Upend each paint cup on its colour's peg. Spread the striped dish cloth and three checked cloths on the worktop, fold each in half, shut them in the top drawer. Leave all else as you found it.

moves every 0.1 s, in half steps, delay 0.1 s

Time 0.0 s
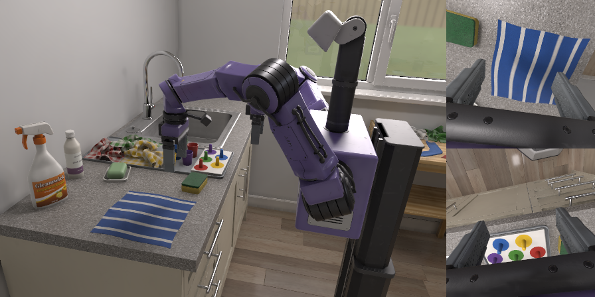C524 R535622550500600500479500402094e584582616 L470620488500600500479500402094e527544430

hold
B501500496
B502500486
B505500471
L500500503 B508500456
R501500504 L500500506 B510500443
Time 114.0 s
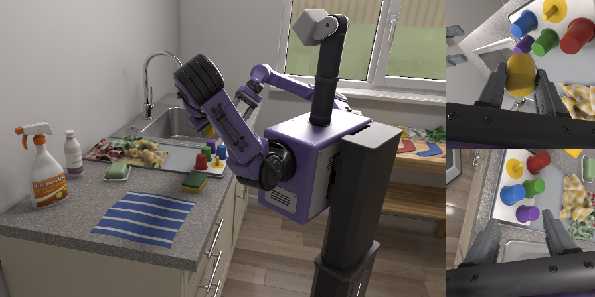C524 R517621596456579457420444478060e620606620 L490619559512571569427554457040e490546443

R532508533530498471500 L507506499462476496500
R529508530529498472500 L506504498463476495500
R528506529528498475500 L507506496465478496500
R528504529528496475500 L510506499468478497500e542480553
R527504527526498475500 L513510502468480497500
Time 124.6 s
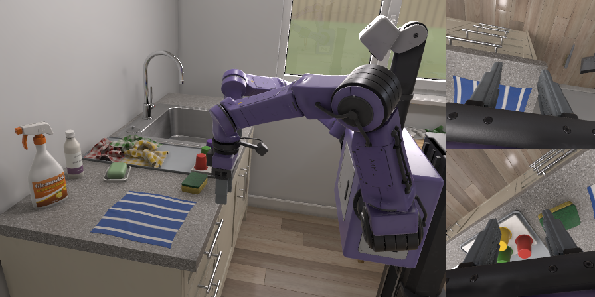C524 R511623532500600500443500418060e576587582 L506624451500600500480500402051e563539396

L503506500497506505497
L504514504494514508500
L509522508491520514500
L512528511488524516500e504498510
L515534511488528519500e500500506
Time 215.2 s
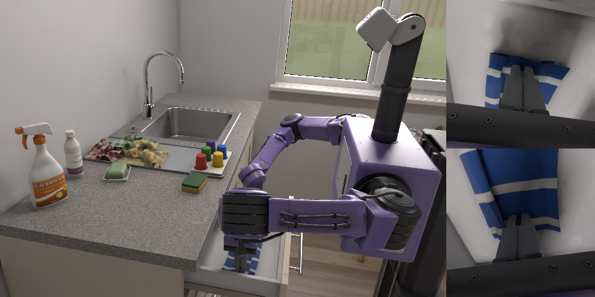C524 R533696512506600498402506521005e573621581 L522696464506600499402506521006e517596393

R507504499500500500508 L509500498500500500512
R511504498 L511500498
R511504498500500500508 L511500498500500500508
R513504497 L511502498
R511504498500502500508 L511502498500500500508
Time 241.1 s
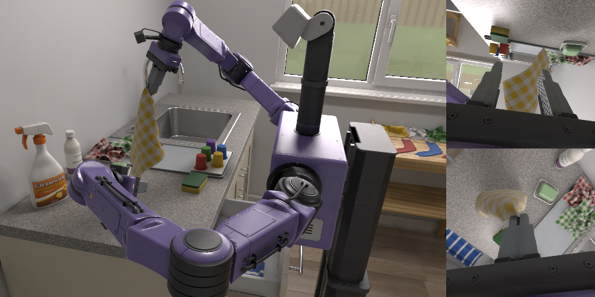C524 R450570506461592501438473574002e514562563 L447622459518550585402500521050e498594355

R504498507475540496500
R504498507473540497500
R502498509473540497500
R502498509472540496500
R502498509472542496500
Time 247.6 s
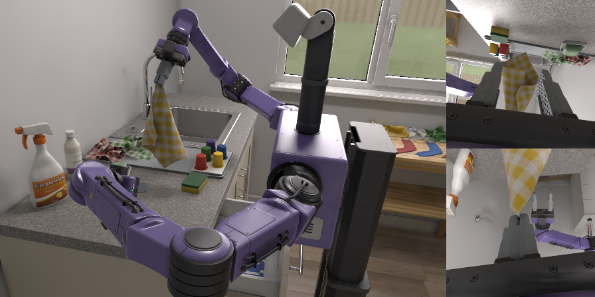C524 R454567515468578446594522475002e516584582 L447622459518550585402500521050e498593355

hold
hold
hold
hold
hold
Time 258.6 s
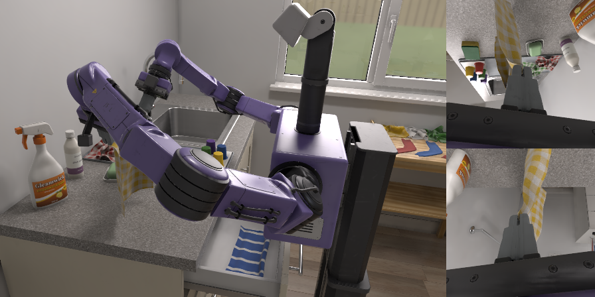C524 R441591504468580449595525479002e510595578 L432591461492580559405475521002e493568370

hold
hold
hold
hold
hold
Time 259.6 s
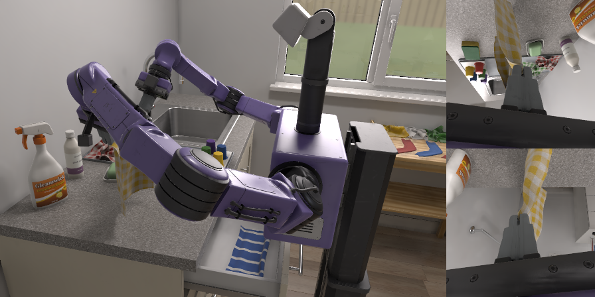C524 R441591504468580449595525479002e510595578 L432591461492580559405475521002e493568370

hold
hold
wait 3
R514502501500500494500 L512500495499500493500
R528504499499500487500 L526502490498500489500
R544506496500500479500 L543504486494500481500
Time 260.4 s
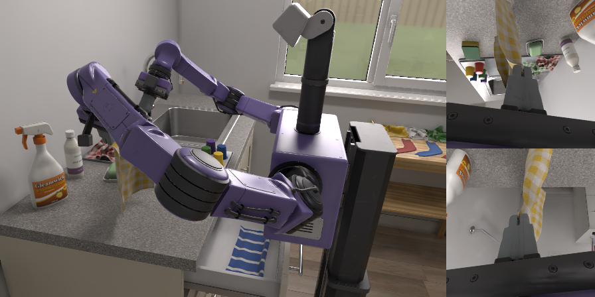C524 R442591504468580449595524479002e510595578 L432591461492580559405475521002e493568370

R558506494499502474500 L558506481493500477500
R571506490499502472500 L569508476492500473500
R580506488499500469500 L578508473492500470500
R587508487499500466500 L584508474492500467500e518506478
R590508487498500464500 L588508473491500465500e517508477
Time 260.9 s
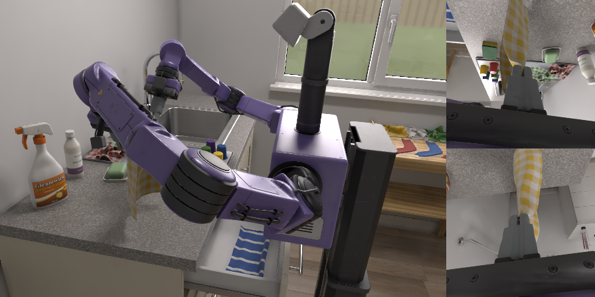C524 R453592502481583447597508479002e511596580 L444592458504583555403491521002e496567367

R592508486498500464500e502520506 L588508473491502465500
R590508487498498464500e501520504 L585506472489502467500e518506478
R583506488498498467500 L579506475491502468500
R577506490499498469500 L574506477492500470500
R564502494499500472500 L561504481492500473500
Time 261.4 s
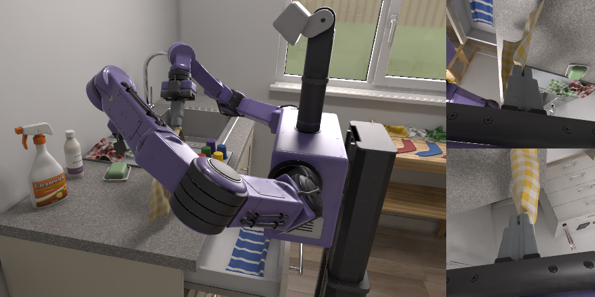C524 R471594498501583445597485479002e512599581 L461594452523583550403515521002e500568362

R553504496500500476500e505502506 L548502482493500477500e507504493
R534502499 L531502486e506502495
L515500490498502491500
R507500505502498496500 L505498493
hold
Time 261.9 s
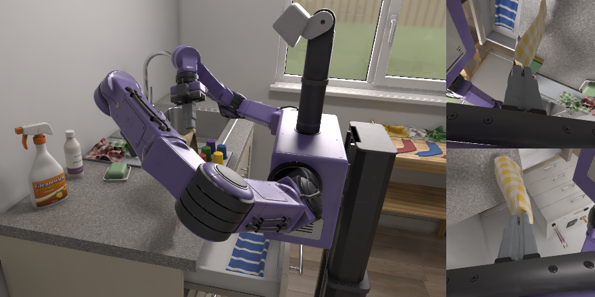C524 R480595496512582443594472479002e513601581 L470595450535581546406529520002e502569360

R502500506
hold
hold
hold
hold
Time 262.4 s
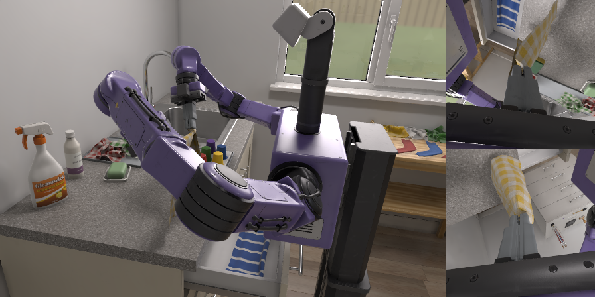C524 R480595496513581443594471480002e513601581 L470595450536581546407529520002e502569360

hold
hold
hold
hold
hold
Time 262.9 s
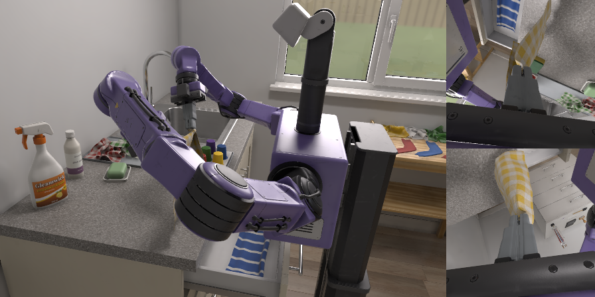C524 R480595496513581443594471480002e513601581 L470595450536581546407529520002e502569360

hold
hold
hold
hold
hold
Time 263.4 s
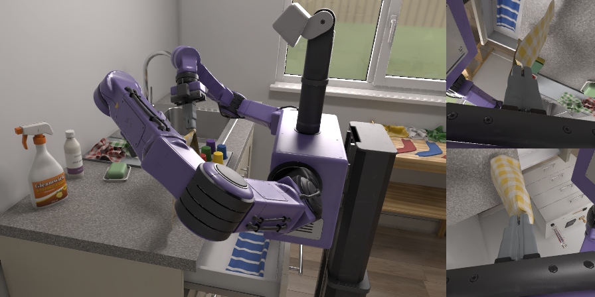C524 R480595496513581443594471480002e513601581 L470595450536581546407529520002e502569360

hold
hold
hold
hold
hold
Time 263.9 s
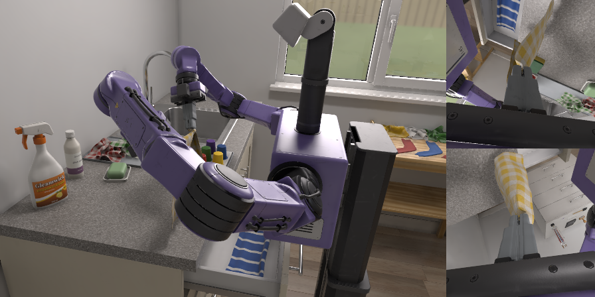C524 R480595496513581443594471480002e513601581 L470595450536581546407529520002e502569360

hold
hold
hold
hold
hold
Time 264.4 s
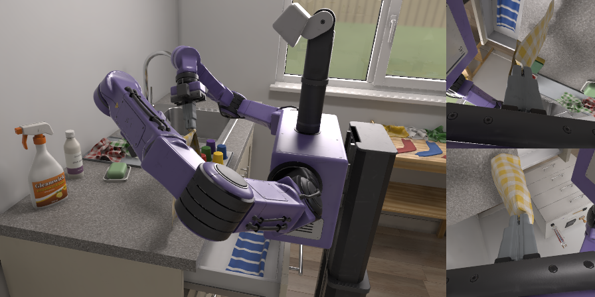C524 R480595496513581443594471480002e513601581 L470595450536581546407529520002e502569360

hold
hold
hold
hold
hold
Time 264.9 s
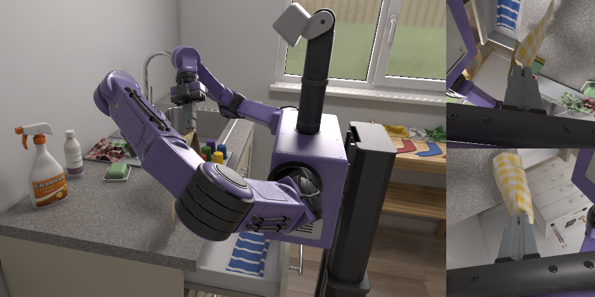C524 R480595496513581443594471480002e513601581 L470595450536581546407529520002e502569360

hold
hold
hold
hold
hold
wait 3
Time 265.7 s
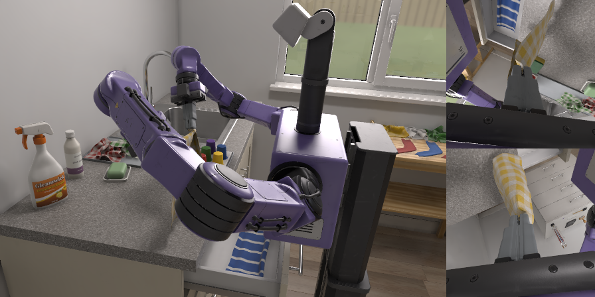C524 R480595496513581443594471480002e513601581 L470595450536581546407529520002e502569360

hold
hold
R501510504502500496500 L498510494499500499500
R500520503503500495500 L496520496
R499534501502500493500 L493534493499500496500
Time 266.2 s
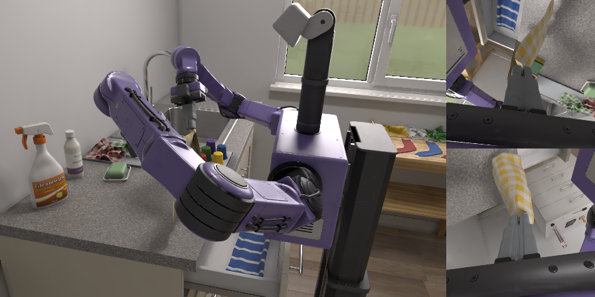C524 R480595496513581443593470480002e513601581 L470595450536581546407530520002e502569360

R497542500502498493500 L493542493498500494500
R496548498501498492500 L491548492498500491500
R494548500502498490500 L489548494
R489544502502498490500 L483544496498500491500
R480540507501498492500 L477538499
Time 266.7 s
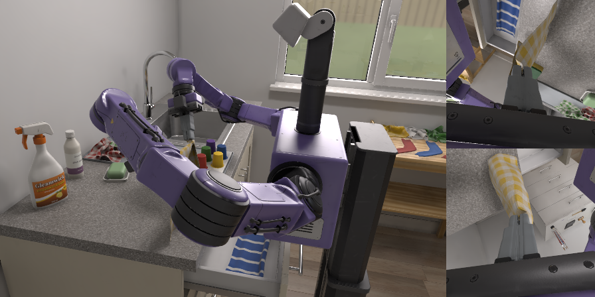C524 R479604495518580443592465480002e513606582 L469604449539580545408534520002e500571360

R472536511501500492500 L469534501498500491500
R465532512501500492500 L461532505498500491500
R461530513501500492500 L457532506498500491500
R457532514499500490500 L453532507498500491500
R454532514499500490500 L451532506498498491500
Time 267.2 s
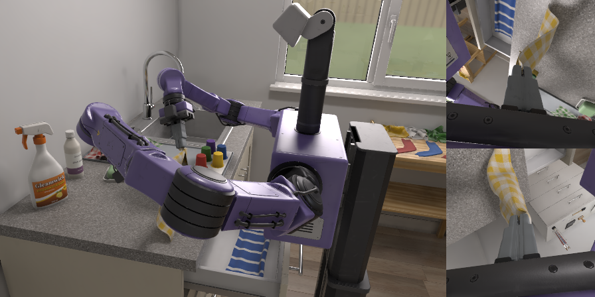C524 R473611497522578442590460481002e512608581 L462611451544578544410539520002e496572364

R454534514502498490500 L451532506498498491500
R454536514503498492500 L451536506496500493500
R454540514505498493500 L451540506
R452542516503498495500 L450544507496502496500e464518538
R452544516503498495500 L450546507
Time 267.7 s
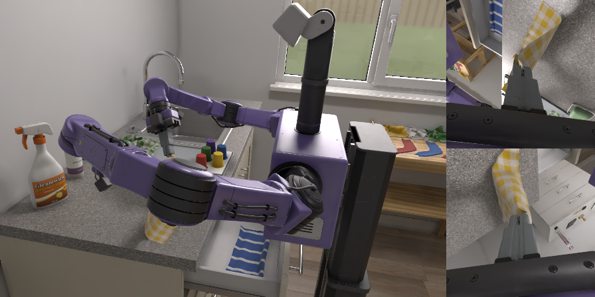C524 R463618499527577442587455481002e510608578 L453618452548577542412544519002e489572372

R452546516506498495500 L449546508495502497500
R451546517506498495500 L449548508495502497500
R452548516506498495500 L450548507495502497500
R452548516504498496500 L451548506495502497500
R455546513506496498500 L453546504
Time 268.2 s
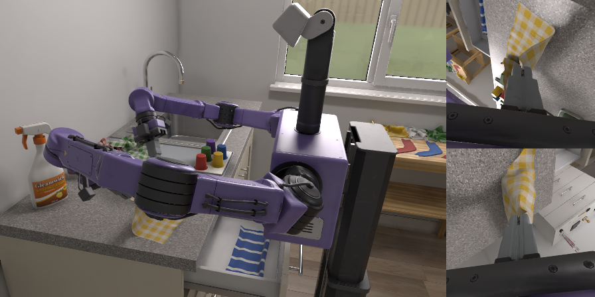C524 R453628501531577444586452482002e506608573 L443628455551577539414547519002e481576381

R457546514507496499500 L454546506496502501500
R458546513507496499500 L456546504494502502500
R459546515508498501500 L457546506493502504500
R461544513508498501500 L459546505493502504500
R461544513508496501500 L459546505
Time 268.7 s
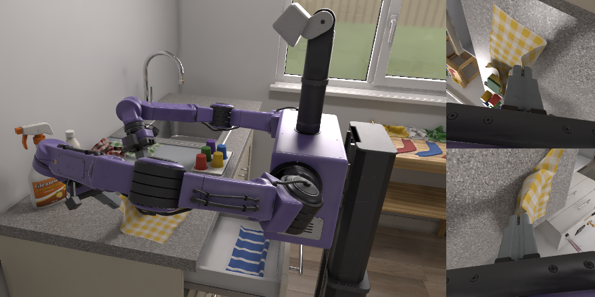C524 R444637503533578447586452482002e502607566 L434637457551579535414548518002e476581391

R462544512508496501500 L461546505494504502500
R462542512508496501500 L463544503493504504500
R465540512510496502500 L466540504493504507500
R468538512511496503500 L466538504493504507500
R471536512512496505500 L469536504492504509500
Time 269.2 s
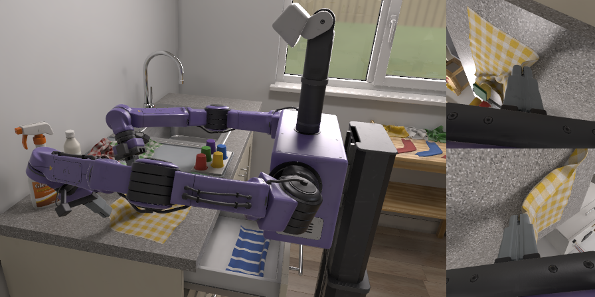C524 R436646504534581452586453482002e498606557 L426646458550581530413546519002e472586401

R472534511515496505500 L470536502492504509500
R474532510515494505500 L473534503492504509500
R475530508512494505500 L476532500492504509500
R478526509511496506500 L479528500492504509500
R481524509511496506500 L480524499492504509500
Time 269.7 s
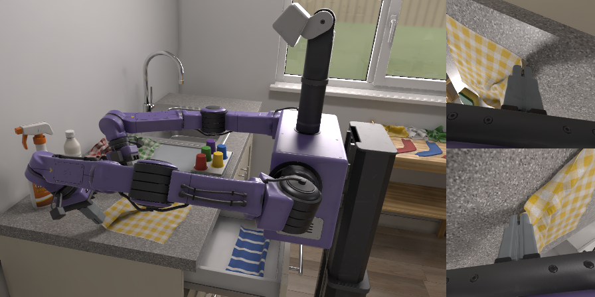C524 R431653505532585459588457481002e495605547 L421652460545586525411542519002e470591409

R485522510511498506500 L482522500494502508500
R487520509511498506500 L484522500495502510500
R488516508508498506500 L486518499495502510500
R490514506507498505500 L490514498
R494508505505498503500 L493510498497502505500
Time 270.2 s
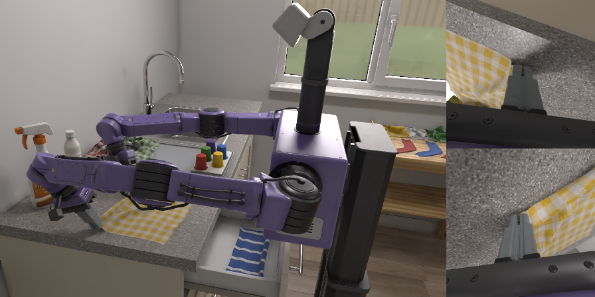C524 R428657506529589465591463480002e494605542 L417657460540589521409537519002e470593413

hold
R500502506
hold
hold
R500500506507496507528
R498498507512494513500
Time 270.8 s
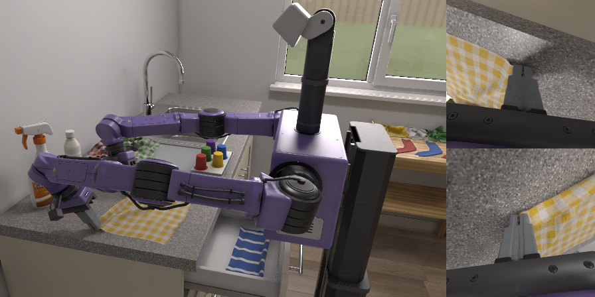C524 R427657506528590466591464480002e494605540 L417657460539590520408535520002e470593414

R499496508517490519500
R498494504518488524530
R498496504521492524500
R500496503521498521500
R500498503520502520500
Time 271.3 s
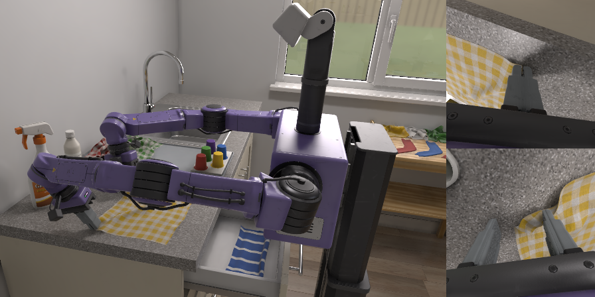C524 R427657508516596479596480483060e495604549 L417657460539590520408535519002e470593414

R500498503517502517500
R500498503
hold
hold
hold
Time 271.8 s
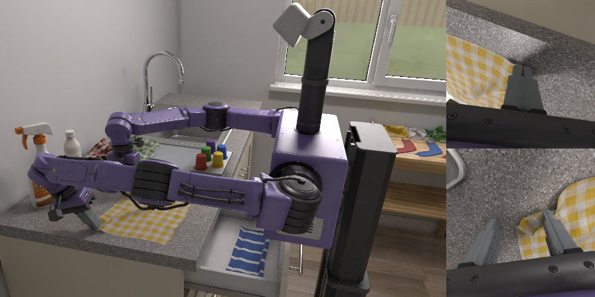C524 R427657508508599488597490480060e497603553 L417658460539590520408535519002e470593414

R501488499505500503485
R502474496510500505500
R503458492512502508500
R505450490514502509500
R505450490515502511500
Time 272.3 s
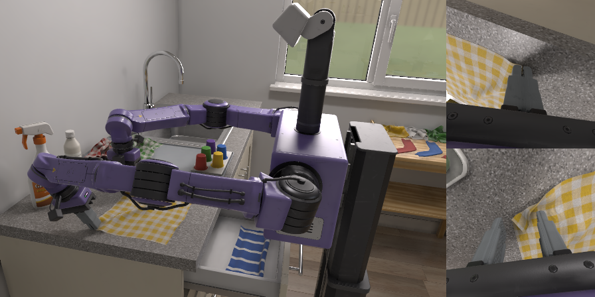C524 R427652507505600493598494479045e497601553 L417658460539590520408535519002e470593414

R505458493514500509500
R502472496
hold
hold
hold
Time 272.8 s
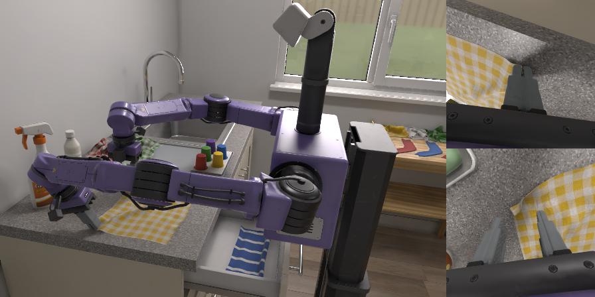C524 R427646506500600500598500479045e497596553 L417658460539590520408535520002e470593414

hold
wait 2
R497508484500500500464
R492516470
R487526458
R484530458
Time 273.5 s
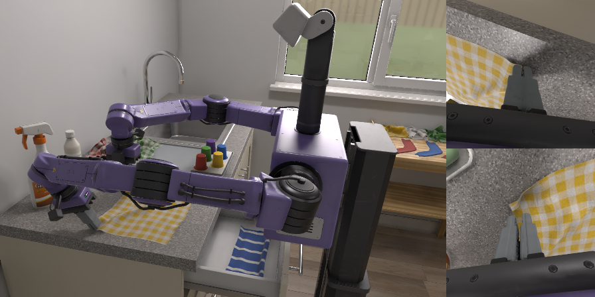C524 R427647503500600500598500479008e496596551 L417658460539590520408535519002e470593414

R489536470
R492538485
R496540498
R497540503
R500536503
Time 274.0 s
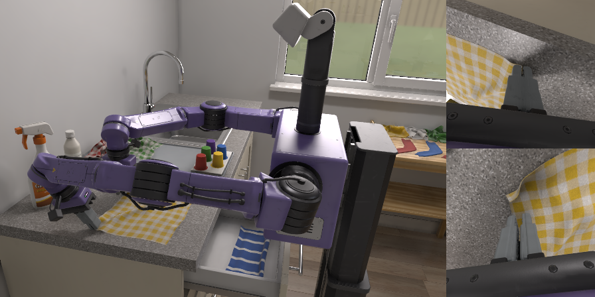C524 R425655499500600500598500479008e495600545 L417658460539590520408535519002e470593414

R499528501
R501518501
hold
hold
R500500500
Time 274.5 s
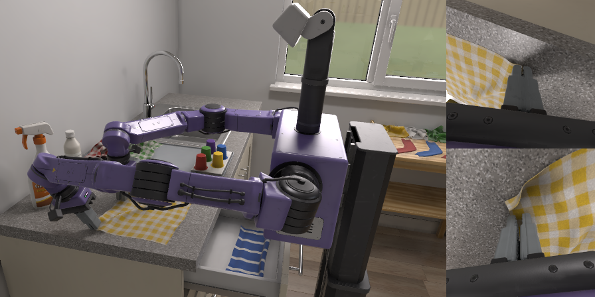C524 R425659499500600500598500479008e495603545 L417658460539590520408535519002e470593414

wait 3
R500502500
R500504500
hold
R501504504
R502504514
R504504523
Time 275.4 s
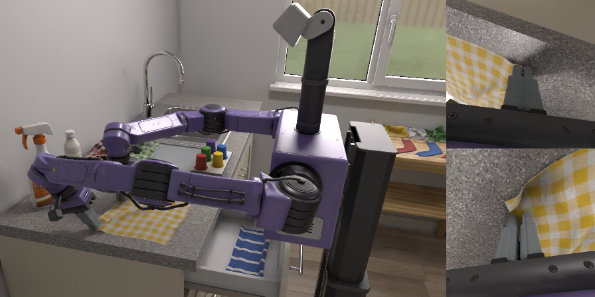C524 R424660499500600500598500479008e495603545 L417658460539590520408535520002e470593414

R504504529
R505504530
R505504530
R505504530
R505504530
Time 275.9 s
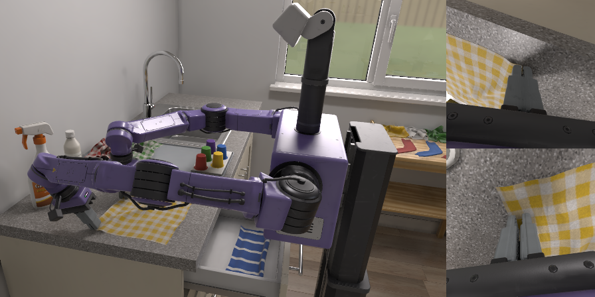C524 R425660504500600500598500479008e496603550 L417658460539590520408535520002e470593414

R505504533
R505504533
R504504534
R504504534
R505504533 L499500499
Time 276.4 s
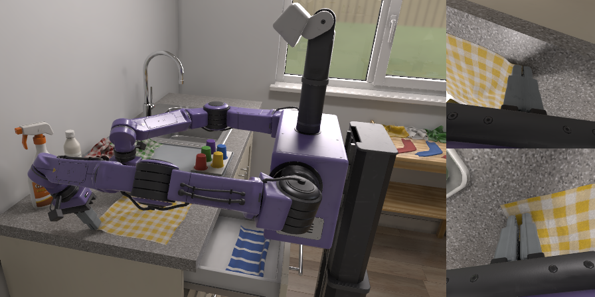C524 R426660510500600500598500479008e497604555 L417658460539590520408535520002e470593414

R505502533
R505504533
R504502534
R503504527
R503504519
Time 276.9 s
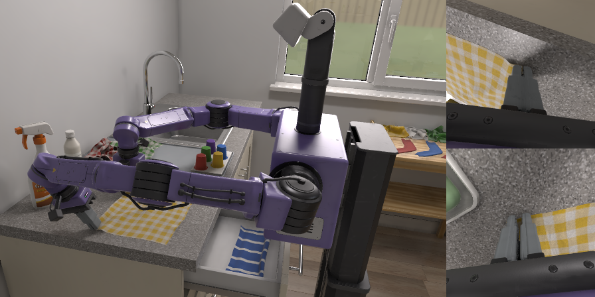C524 R427660517500600500598500479008e499603560 L417658460539590520408535520002e470593414

hold
hold
hold
L499500499495504510514
L497500500490508519500
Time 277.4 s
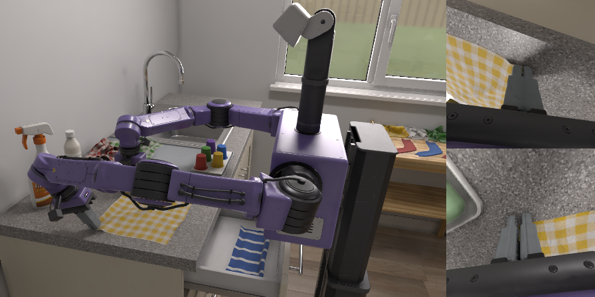C524 R428660519500600500598500479008e500603562 L417658460539590520408535520002e470593414

L496500501487510528500e506460473
L493498504485510532500
L483498502487508530500
R499502501 L473498500489504526500
L462500499490500522500
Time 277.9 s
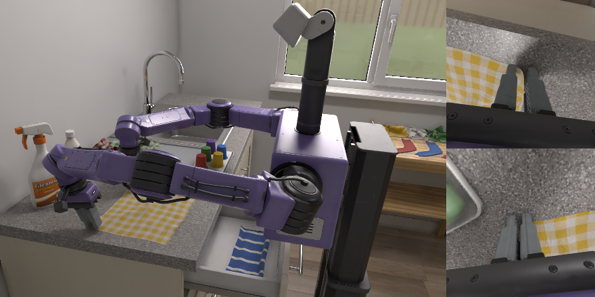C524 R428660519500600500598500479008e500603562 L415657460522597510404519523016e471586410

R499500501500500500508 L455502497490498519500
R499490501 L453500499490498519500
R499476501 L460496498492498518500
R500458500 L476480500492500518500
R501446499 L492458499494500514500
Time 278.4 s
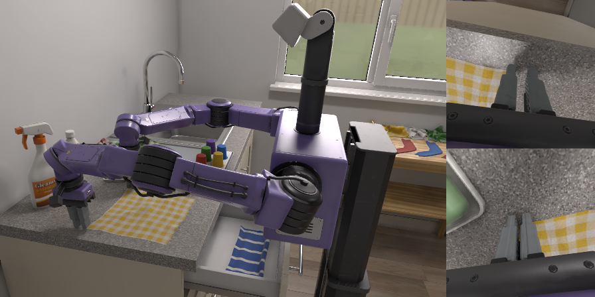C524 R428659519500600500598500479008e500603562 L406657460508600503403507521016e471585413

R501442499 L504442499495500512500
R504448499501500499514 L514438498495500510514
R513462494 L530452498
R528474489 L548470497e519456459
R545484481500500500500 L570484497e522456446
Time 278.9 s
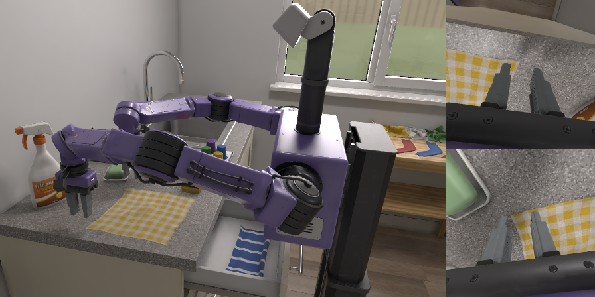C524 R429648519500600501598500479030e500597562 L409647459500600500402500521030e474577411

R559486477 L585490497
R571488472 L598490496
R578488471 L604492493
R578490471 L602494492
R574492472 L597496492
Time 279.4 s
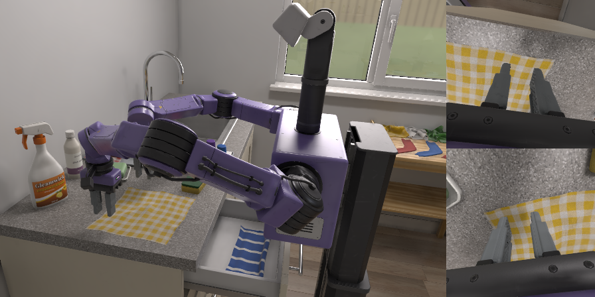C524 R442646513500600501598500479030e503596568 L427645458500600500402500521030e479567400

R562494477 L583496494e528474462
R549496480 L567498497
R530498489 L541498498
hold
R504500499
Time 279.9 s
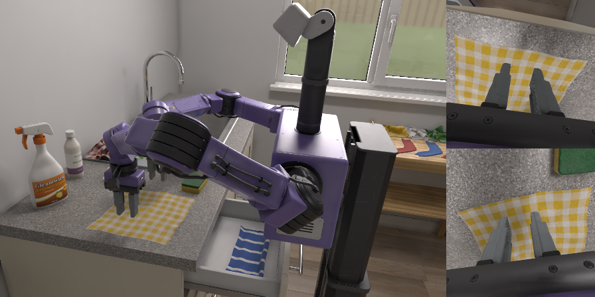C524 R453645509500600501598500479030e506596573 L441644457500600500402500521030e485561392

hold
hold
R501510499 L500512500
R500522497500502500500 L500524503
R500536497 L497538505500502500500
